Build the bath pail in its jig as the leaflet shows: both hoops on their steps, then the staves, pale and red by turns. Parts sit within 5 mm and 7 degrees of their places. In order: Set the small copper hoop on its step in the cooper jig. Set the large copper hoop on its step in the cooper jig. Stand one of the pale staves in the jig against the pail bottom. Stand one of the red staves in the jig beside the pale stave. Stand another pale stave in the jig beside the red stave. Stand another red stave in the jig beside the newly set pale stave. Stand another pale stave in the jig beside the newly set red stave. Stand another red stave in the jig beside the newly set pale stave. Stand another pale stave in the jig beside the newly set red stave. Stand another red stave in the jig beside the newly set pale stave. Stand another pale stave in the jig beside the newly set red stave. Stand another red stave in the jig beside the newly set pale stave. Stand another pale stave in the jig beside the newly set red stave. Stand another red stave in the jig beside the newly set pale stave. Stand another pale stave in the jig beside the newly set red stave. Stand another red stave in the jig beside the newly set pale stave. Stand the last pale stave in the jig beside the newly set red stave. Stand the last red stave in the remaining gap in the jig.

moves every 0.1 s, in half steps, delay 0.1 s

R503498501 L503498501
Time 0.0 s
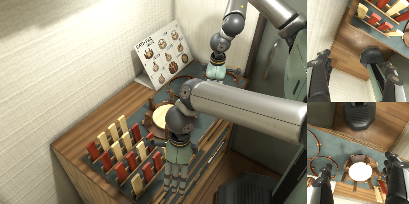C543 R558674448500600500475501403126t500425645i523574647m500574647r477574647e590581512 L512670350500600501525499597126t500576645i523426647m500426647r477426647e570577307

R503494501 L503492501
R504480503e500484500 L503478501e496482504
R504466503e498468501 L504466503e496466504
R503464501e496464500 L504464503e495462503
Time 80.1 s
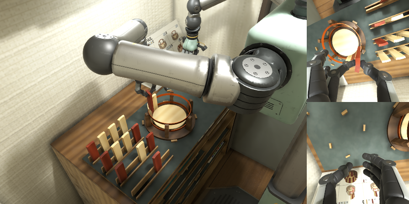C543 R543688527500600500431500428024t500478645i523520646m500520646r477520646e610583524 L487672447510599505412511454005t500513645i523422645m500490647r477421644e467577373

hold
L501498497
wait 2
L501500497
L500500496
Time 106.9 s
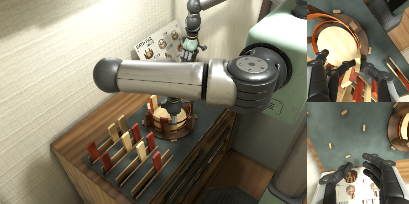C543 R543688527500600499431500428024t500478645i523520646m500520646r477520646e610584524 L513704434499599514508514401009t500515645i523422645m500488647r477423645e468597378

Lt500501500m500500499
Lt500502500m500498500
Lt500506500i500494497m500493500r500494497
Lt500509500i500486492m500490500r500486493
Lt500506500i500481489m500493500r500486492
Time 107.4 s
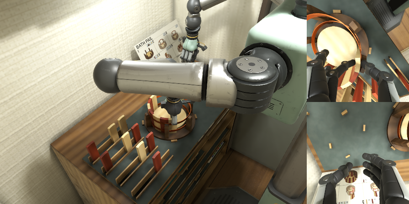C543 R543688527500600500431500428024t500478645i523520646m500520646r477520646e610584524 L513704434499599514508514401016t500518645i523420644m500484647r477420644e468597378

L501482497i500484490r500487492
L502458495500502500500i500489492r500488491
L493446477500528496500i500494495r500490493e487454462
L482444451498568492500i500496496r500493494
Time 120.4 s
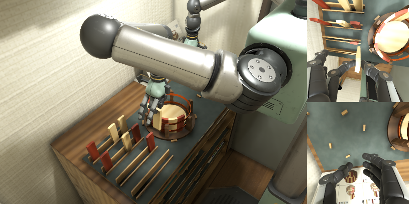C543 R543688527500600499431500428024t500478645i523520646m500520646r477520646e610583524 L500671422491599492576512563006t500513644i523423645m500490646r477416643e472563376

L574498545502608499500r500502501e532484573
L579498550502608499500r500503501
L582498551500604500500
L581500549500596500500
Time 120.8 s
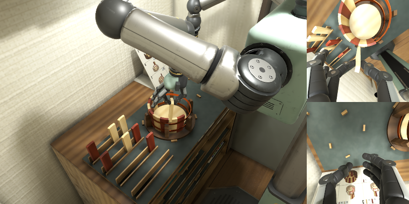C543 R543688527500600500431500428024t500478645i523520646m500520646r477520646e610583524 L516671432488599501598512487006t500513644i523423645m500490646r477420644e480560393

L575500547502584499500r500502501
L556504535502556499500
L535506520502528499500
L517504507499512498500
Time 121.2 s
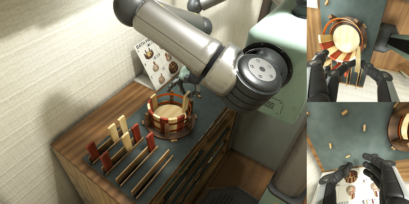C543 R544688527500600499431500428024t500478645i523520646m500520646r477520646e610583524 L531672442490599507578512439006t500513644i523423645m500490646r477422645e486560404

hold
L498498496502500499500
hold
hold
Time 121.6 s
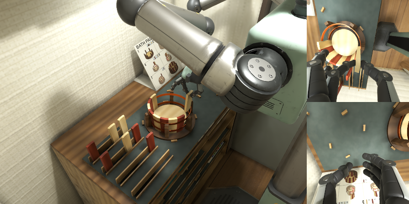C543 R543688527500600499431500428024t500478645i523520646m500520646r477520646e610583524 L532672443491599507576512436006t500513644i523423645m500490646r477423645e486561404

hold
hold
hold
L497498495
hold
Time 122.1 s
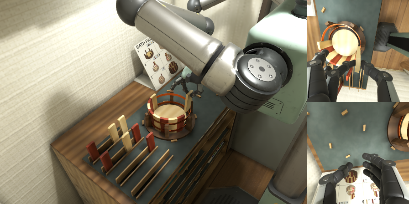C543 R543688527500600499431500428024t500478645i523520646m500520646r477520646e610583524 L532672443491599507576512436006t500513644i523423645m500490646r477423645e486561403

hold
hold
L501518497501498502500
L502536499500498504500e510522524
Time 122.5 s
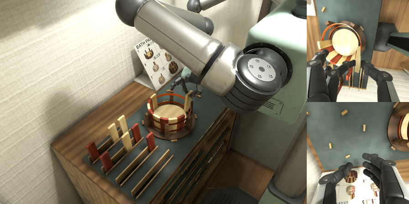C543 R543688527500600500431500428024t500478645i523520646m500520646r477520646e610583524 L531674443491599507577512437006t500513644i523423645m500490646r477423645e486562404

L498550501e508532525
L496558502e497542517
L496564500502500499500e496550513
L496562500
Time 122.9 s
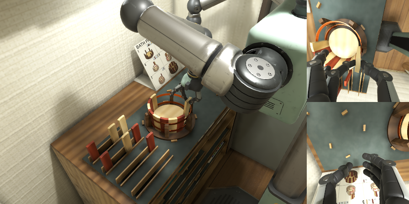C543 R544688527500600499431500428024t500478645i523520646m500520646r477520646e610583524 L531686444489599507577513437006t500513644i523423645m500490646r477423645e487570409

L497558499
L498548496
L502534495
L502524495
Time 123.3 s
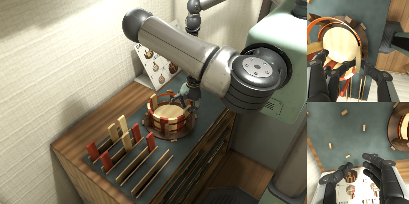C543 R543688527500600499431500428024t500478645i523520646m500520646r477520646e610583524 L530697444490599507577513437006t500513644i523423645m500490646r477423645e487579411

L500520496
L498524496t500491496m500514494
L498522496t500497499m500505498
L498516496t500501500m500499500
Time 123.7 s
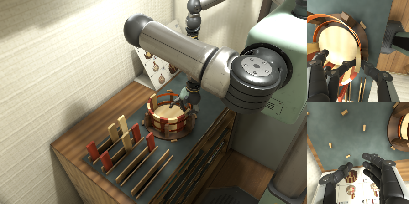C543 R543688527500600499431500428024t500478645i523520646m500520646r477520646e610583524 L530702444489599508577513437006t500513644i523423645m500490646r477423645e488583412

L498508496
Lt500501500
Lt500501500m500500499
L501500497t500504500i500498499m500497500r500498499
Lt500509500i500491495m500492500r500491495
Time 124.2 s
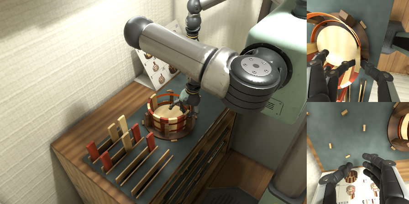C543 R544688527500600499431500428024t500478645i523520646m500520646r477520646e610583524 L530704444490599508577513437010t500515644i523423645m500487646r477423645e487584412

Lt500512501i500486493m500491500r500485491
Lt500512501i500482490m500494500r500483490
L502484495t500511501r500485490
L502464495t500509501i500490492r500489492
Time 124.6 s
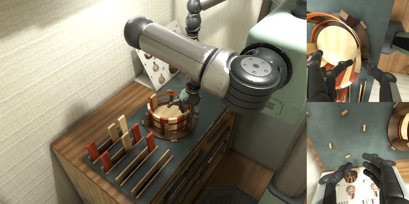C543 R543688527500600499431500428024t500478645i523520646m500520646r477520646e610583524 L530703444490599508577513437026t500523644i523406636m500479646r477407636e487583412

L481446485500482500500t500501501i500494495
L454440467500458500500t500496500r500496497
L426456452500436500500t500494500r500498498
L407480444499418498500i500498498
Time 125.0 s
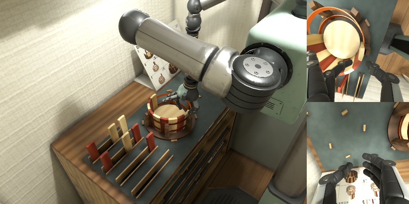C543 R544688527500600499431500428024t500478645i523520646m500520646r477520646e610583524 L523692439488599506588513455029t500526645i523399631m500479646r477398630e481575402

L399496441499406498500
L399500441500402500500i500499499e457502414
L405500445500400500500i500497497e466502419
L409498448500398500500i500497497
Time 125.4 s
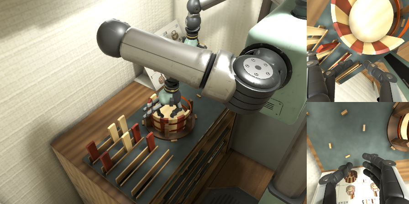C543 R543688527500600499431500428024t500478645i523520646m500520646r477520646e610583524 L501691427488599497596512525026t500523645i523400631m500479646r477398629e470575382

L412498450500400500500
L409498449498400501500i500497497
L409500449498400501500
L409500448501398502500
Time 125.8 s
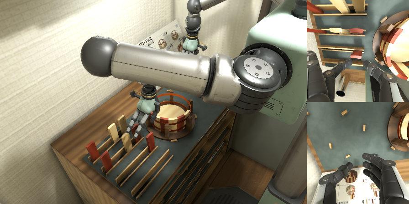C543 R543688527500600500431500428024t500478645i523520646m500520646r477520646e610583524 L481691416495599489551512585026t500523645i523400631m500479646r477398629e465578364

L408500446501398502500e493512434
L404498443500398500500e498510443
L402498444501402502500
L401500442499406503500
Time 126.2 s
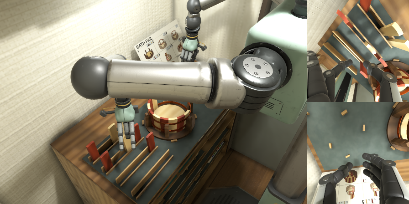C543 R543688526500600500431500428024t500478645i523520646m500520646r477520646e610583524 L459691405504599489475512596026t500523645i523400631m500479646r477398629e464581348

L408504446498422501500
L418508452500436500500
L442514464501456502500
L468518480499478503500
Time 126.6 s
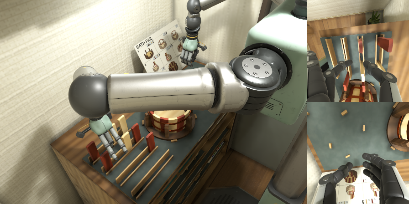C543 R543688526500600500431500428024t500478645i523520646m500520646r477520646e610583524 L440692394509599493428512568026t500523645i523400631m500479646r477398629e465585342

L488514490499490503500
hold
hold
hold
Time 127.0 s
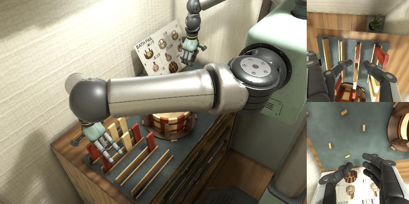C543 R543688526500600500431500428024t500478645i523520646m500520646r477520646e610583524 L437695392509599493423511563026t500523645i523400631m500479646r477398629e465586342

L502498499
hold
L504502500500502500500
L508516498500504500500
L510530497500504500500t500498500i500498498m500502500
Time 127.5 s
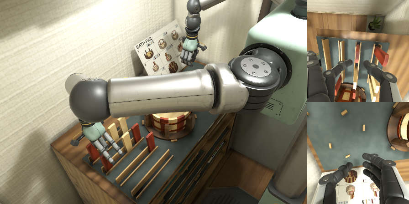C543 R543688526500600500431500428024t500478645i523520646m500520646r477520646e610583524 L437696392509599493424511564026t500523645i523400631m500479646r477398629e465587342

L510540497t500495500m500505500
L507538496
L504530498t500495500m500505500
L504518498t500495500i500497497m500505500
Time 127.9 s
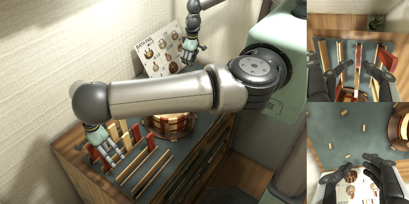C543 R543688526500600500431500428024t500478645i523520646m500520646r477520646e610583524 L438704392509599493425512565018t500519645i523401632m500483647r477398629e464591344

Lt500495500m500505500
Lt500495500m500505500
Lt500495500m500505500
Lt500499500m500502499
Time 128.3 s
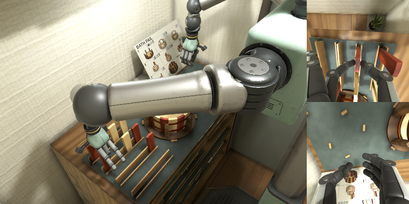C543 R543688526500600500431500428024t500478645i523520646m500520646r477520646e610583524 L438706392509599493425511565009t500514645i523401632m500488647r477398629e464591344

Lt500495498i500498498m500510496r500503502
L502494499t500490495i500501501m500517492r500506505
L502482499t500488494i500504503m500519490r500506505e499504498
L501464502t500487495i500506504m500519491r500506505e500494496
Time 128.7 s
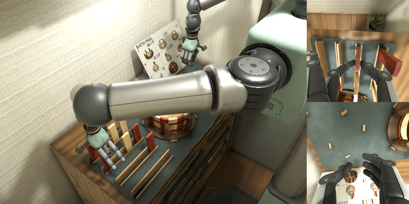C543 R543688527500600500431500428024t500478645i523520646m500520646r477520646e610583524 L438705392509599493425511565006t500513645i523403634m500489646r477401632e464591343

L500444500t500488495i500506504r500506505
L503422505500506500500i500507504r500507505
L517404516500522500500i500507504r500507504e502450495
L537396528500540500500i500507504r500507504e504440503
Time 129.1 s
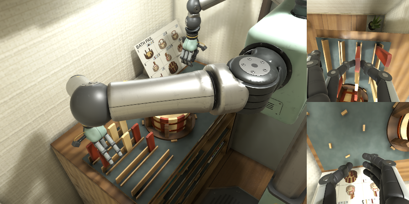C543 R543688526500600500431500428024t500478645i523520646m500520646r477520646e610583524 L438692393508599493427511568006t500513645i523411639m500490646r477409638e465584340

L565412544500556500500i500507504r500507504e503448519
L589434556499570498500i500507504r500507504
L602454565497580499500i500506503r500507504
L608470567497584499500e501464569
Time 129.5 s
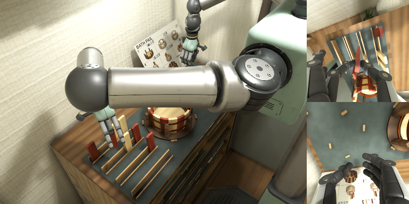C543 R543687526500600500431500428024t500478645i523520646m500520646r477520646e610583524 L453674403504599490465511593006t500513645i523419644m500490646r477417643e466574345

L612480567499590498500i500503501r500504502e505460576
L611488565499592498500
L613494564499594498500
L613496564502596499500
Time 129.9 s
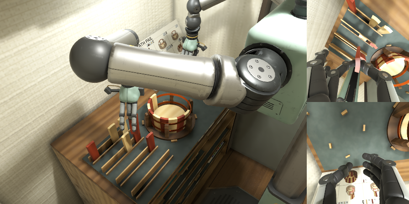C543 R543688527500600500431500428024t500478645i523520646m500520646r477520646e610583524 L477671417496599488533512594006t500513645i523422645m500490646r477422645e467567363

L610498563502594499500
L610498563500594500500e533484606
L610498563499592498500e542482606
L610498563499586498500
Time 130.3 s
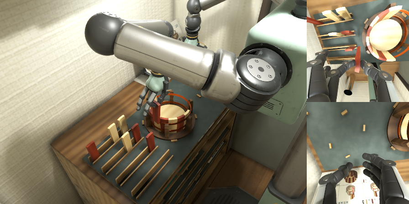C543 R543688527500600500431500428024t500478645i523520646m500520646r477520646e610583524 L501671431489599494587513547006t500513645i523423645m500490646r477422645e475563385

L610498563502580499500
L607500560502574499500
L599500555502562499500
L582500546502546499500
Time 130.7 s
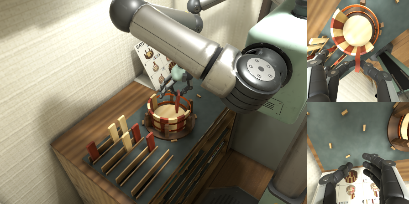C543 R543688527500600499431500428024t500478645i523520646m500520646r477520646e610583524 L525671446488599500599512490006t500513645i523423645m500490646r477422645e487563406

L558504531500530500500
L533506517500514500500
L513502504502506499500
hold
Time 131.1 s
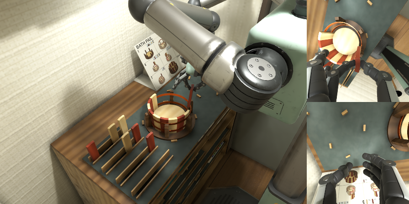C543 R544688527500600499431500428024t500478645i523520646m500520646r477520646e610583524 L537672452488599502595512471006t500513645i523423645m500490646r477422645e494564413

hold
hold
L502516499
L502534499503502501500
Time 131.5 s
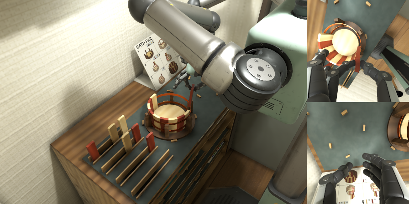C543 R543688527500600500431500428024t500478645i523520646m500520646r477520646e610583524 L537672452488599503595512470006t500513645i523423645m500490646r477422645e494565413

L499550498e503530514
L495558498
L493564499
L495562498
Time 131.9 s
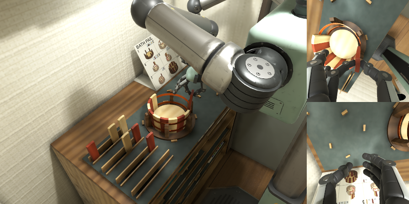C543 R544688527500600499431500428024t500478645i523520646m500520646r477520646e610583524 L536684453488599504594513469006t500513645i523423645m500490646r477422645e494573416

L496556497
L498546496
L500534496
L502524495
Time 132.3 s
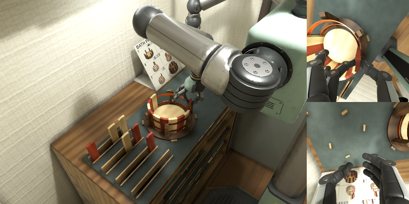C543 R543688527500600499431500428024t500478645i523520646m500520646r477520646e610583524 L535696453488599504594513470006t500513645i523423645m500490646r477422645e495581418

L500522496
L499524494t500491496m500514494
L500520496t500497499m500505498
L499516498t500501500m500499500
